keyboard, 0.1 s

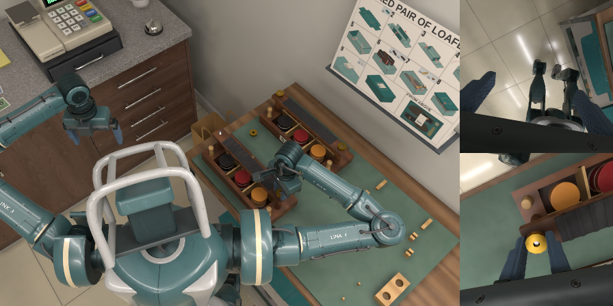R 152 1094 576, -1 100 0, -49 0 87, 27. L -375 910 647, 0 100 0, 100 0 1, 110. Base. Camera 1254, 0 83 55, 100 0 0

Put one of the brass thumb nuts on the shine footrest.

R> e12 x27
